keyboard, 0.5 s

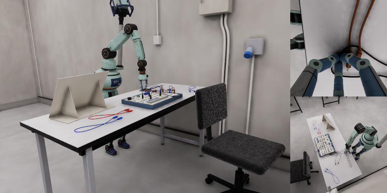R -35 408 2057, -1 100 0, 48 1 -88, 3, tips 0 -7 148, 9 6 148, -9 5 148. Base. Camera 1174, -1 23 97, 100 3 0

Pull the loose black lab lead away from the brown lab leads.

> a6 r25 s3 x3 thumb 0 6 -4 index -7 -4 -6 middle 8 -4 -6
